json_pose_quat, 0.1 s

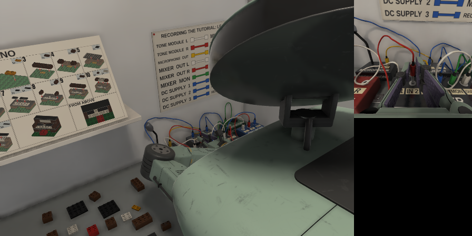R 815 -314 98, 100 0 -9, 0 -100 2, 13. Base. Camera -19 294 706, 78 -45 -43, -53 -84 -8
{"arm": {"position": [0.815, -0.314, 0.098], "rotation": [0.006, 0.738, 0.007, 0.675], "gripper": 0.013}, "base": [0.000, 0.000, 0.000]}

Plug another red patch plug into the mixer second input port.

{"arm": {"position": [0.815, -0.314, 0.093], "gripper": 0.007}}
